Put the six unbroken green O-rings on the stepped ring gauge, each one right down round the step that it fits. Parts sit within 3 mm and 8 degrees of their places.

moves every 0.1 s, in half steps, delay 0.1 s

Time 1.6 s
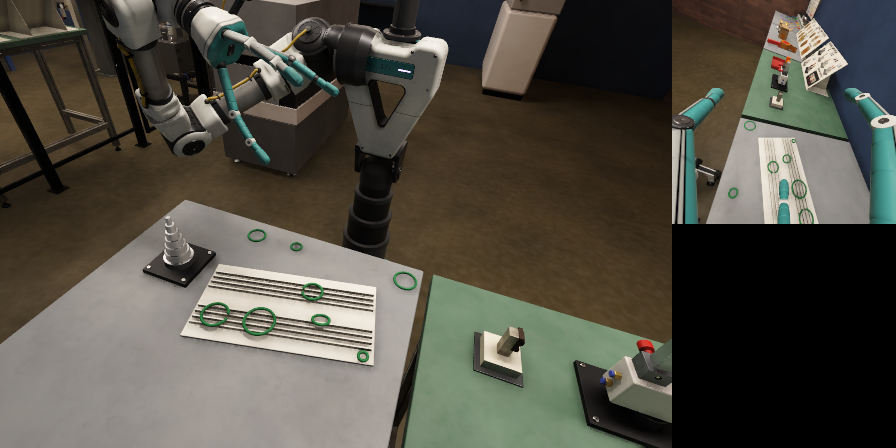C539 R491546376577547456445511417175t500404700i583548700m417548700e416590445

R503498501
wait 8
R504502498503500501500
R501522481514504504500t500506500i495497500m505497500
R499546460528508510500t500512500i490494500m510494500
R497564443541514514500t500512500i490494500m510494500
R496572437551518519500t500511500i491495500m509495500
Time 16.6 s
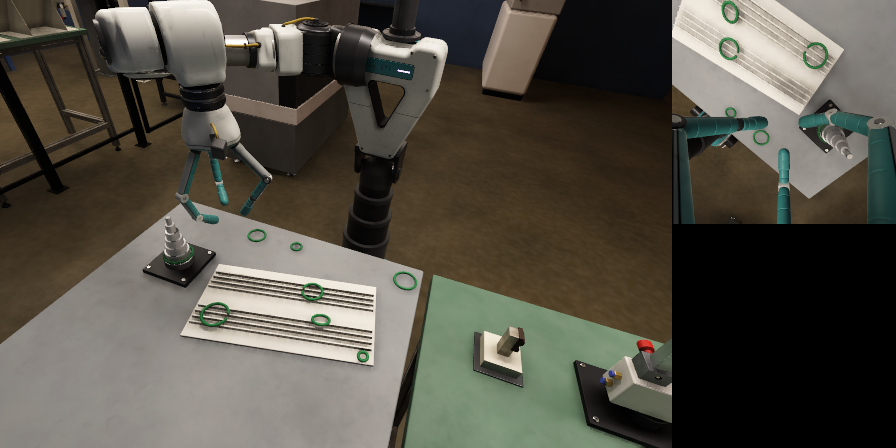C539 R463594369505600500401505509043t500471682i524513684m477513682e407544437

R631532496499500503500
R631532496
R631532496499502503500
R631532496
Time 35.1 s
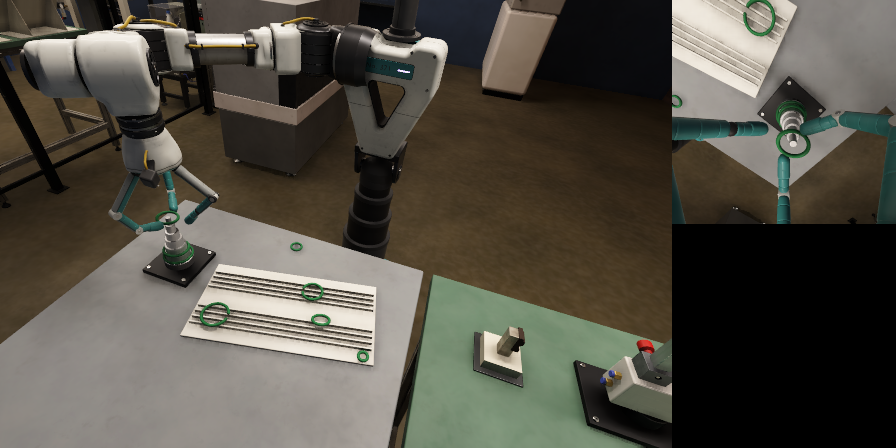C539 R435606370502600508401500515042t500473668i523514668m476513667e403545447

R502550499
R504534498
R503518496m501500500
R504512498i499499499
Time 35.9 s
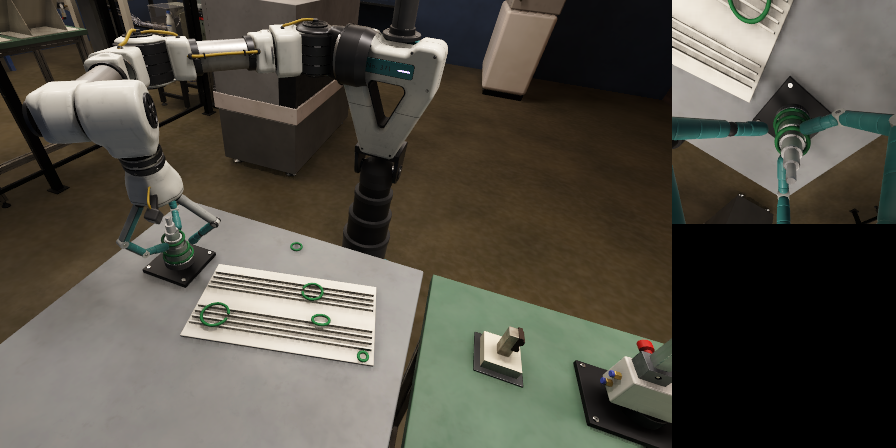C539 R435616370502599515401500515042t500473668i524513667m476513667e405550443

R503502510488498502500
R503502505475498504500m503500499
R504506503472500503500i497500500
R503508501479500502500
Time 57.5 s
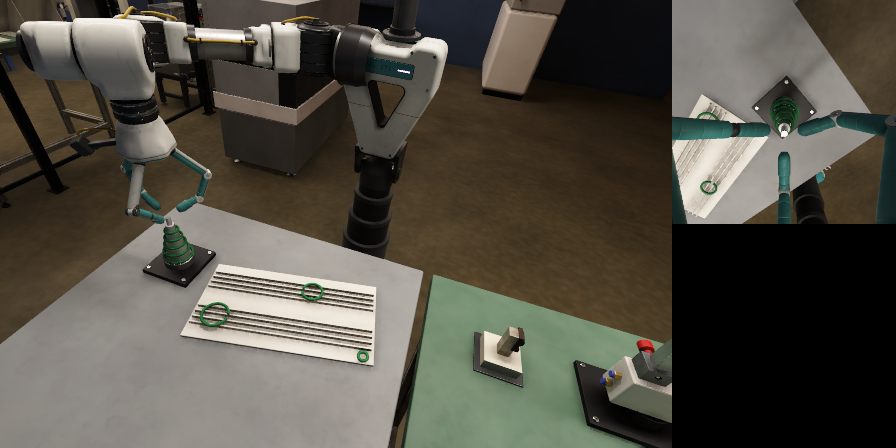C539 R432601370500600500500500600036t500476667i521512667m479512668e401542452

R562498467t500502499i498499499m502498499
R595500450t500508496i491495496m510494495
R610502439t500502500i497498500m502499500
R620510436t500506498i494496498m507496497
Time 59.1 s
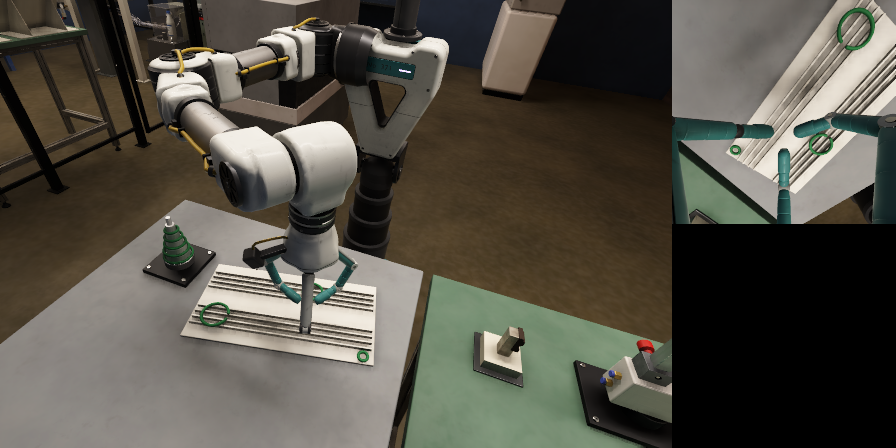C539 R501616332500600501499499600026t500480667i517510668m483510668e443547398

R612534443
R586542457
R556546473
R525536487
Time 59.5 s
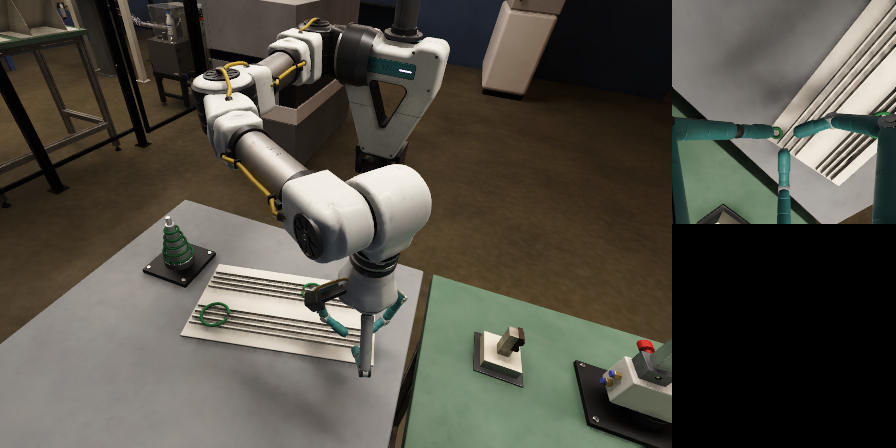C539 R520622322500600501499499600026t500480667i517510668m483510668e463550389

R510518497
hold
hold
hold
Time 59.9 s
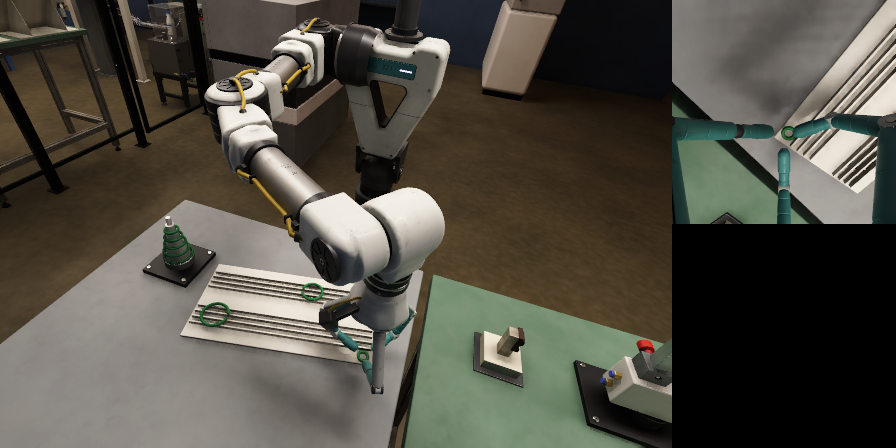C539 R523627320500600500499500600026t500480667i517510668m483510668e466552388

R503514501
R503530501500498500500
R503536501
R503528501
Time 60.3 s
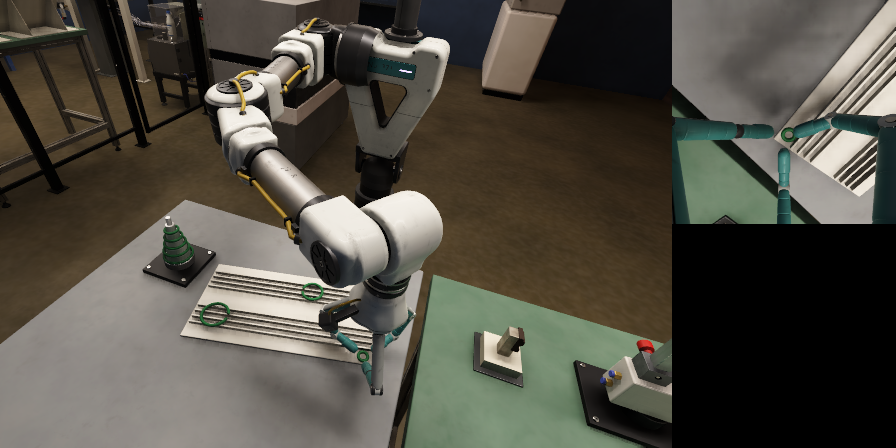C539 R523629320500600500498500600026t500480667i517510668m483510668e466554388

R503516501
hold
hold
R503502501t500503500i498499500m502499500
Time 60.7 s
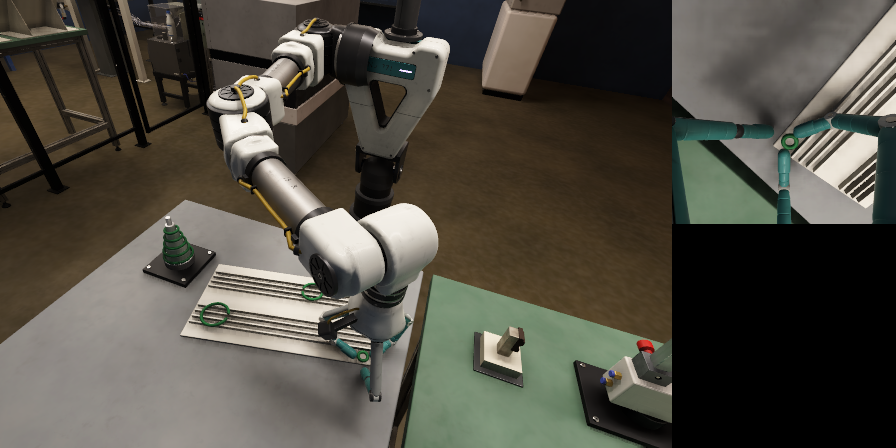C539 R523633320500600500498500600026t500480667i517509667m483510667e467555388

R503500501t500502500m501499500
Rt500501499m502499499
Rt500501499i498499500m502499500
hold
hold
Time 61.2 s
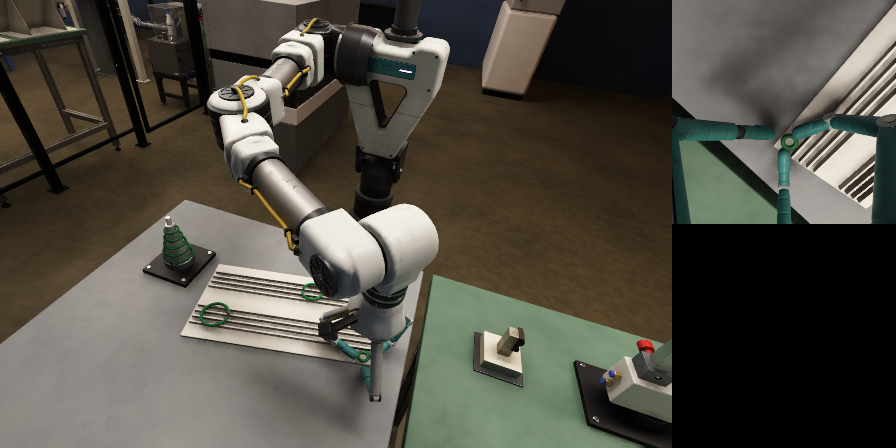C539 R524633320500600500498500600022t500483667i515508667m485509667e467555388

R503494501
R503486501
R503468501
R498450505
R476436515
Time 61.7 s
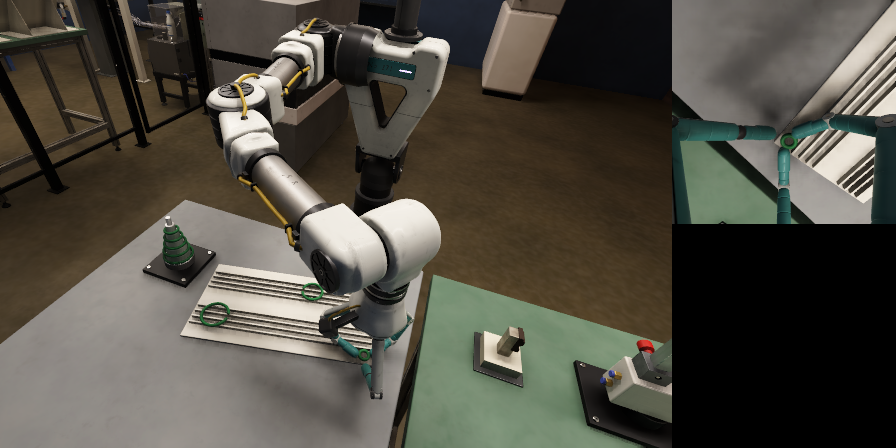C539 R524630320500600500498500600021t500483666i515508667m485509667e467554388

R448432530
R418438546
R399450558
R390460561
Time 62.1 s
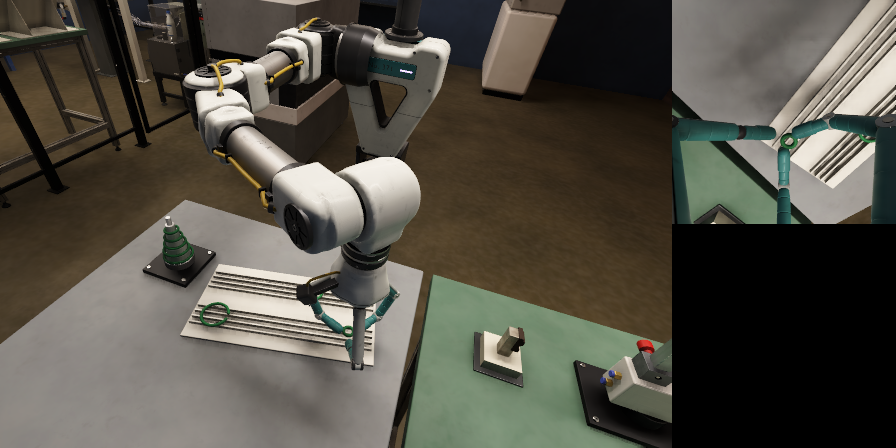C539 R514619325500600500498500600021t500483666i515508667m485509667e457549391

R386464562
R387464564
R387464564
R387464564
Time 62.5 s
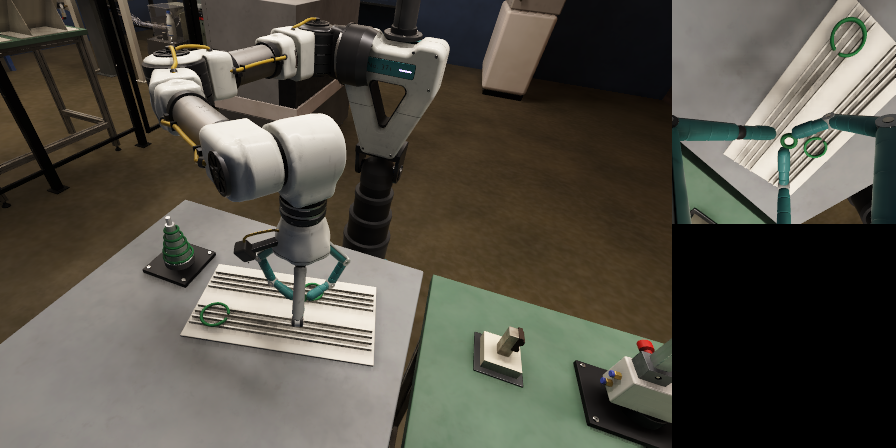C539 R494613335500600499498501600021t500483666i515508667m485509667e438546402

R388464562
R389464563
R389464563
R387464564
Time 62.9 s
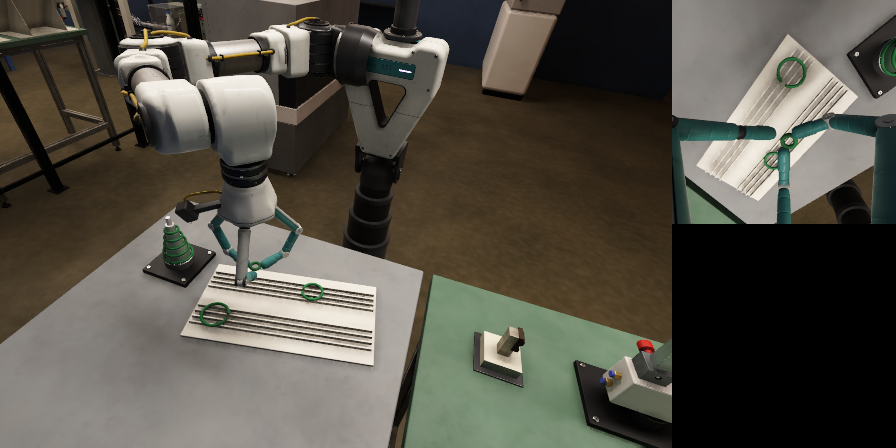C539 R473607346500600499498501600021t500483666i515508667m485509667e422544415

R387464564
R387466564
R386470562
R388478562
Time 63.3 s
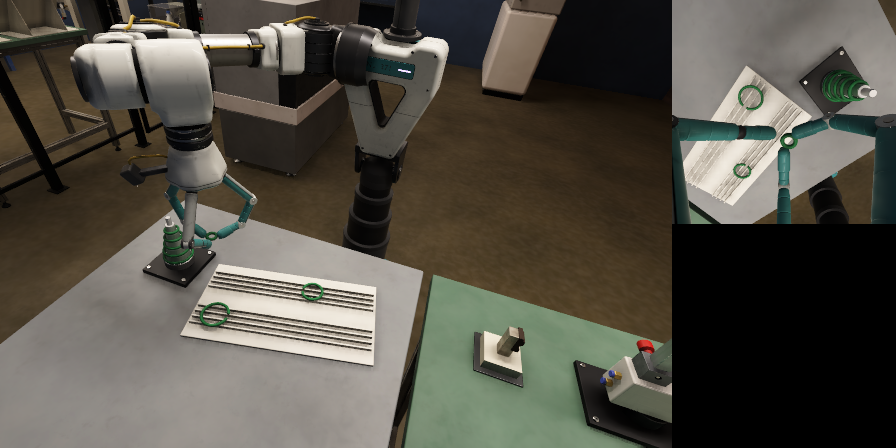C539 R453601357500600499498501600021t500483666i515508667m485509667e411542431

R393488559
R413498550
R436506538
R465506523
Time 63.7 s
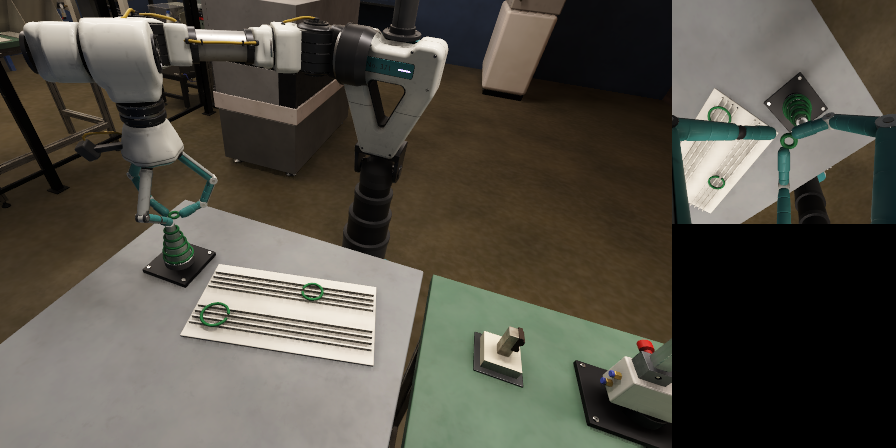C539 R435600366500600500498500600021t500483666i515508667m485509667e403542446

R485502510
R499498503500500500500
hold
hold
hold
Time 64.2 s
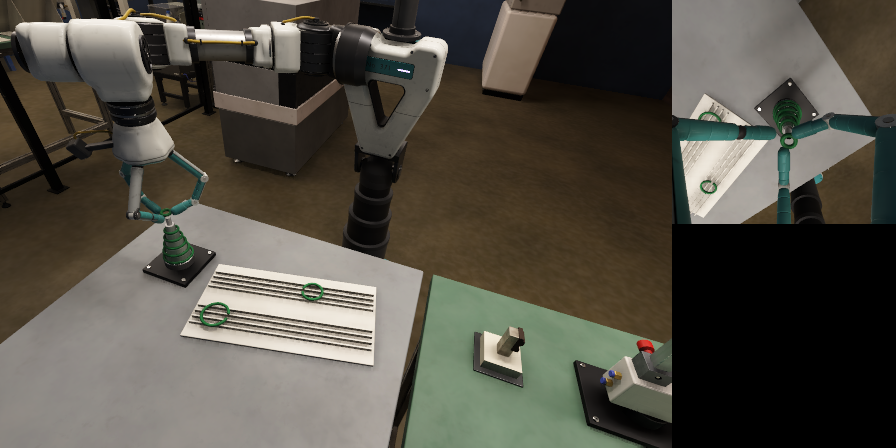C539 R432601368500600500498500600021t500483666i515508667m485509667e402543450

R503502501491500500500
R503508501485500501500
R501510502485502501500
R501510502
R503512501
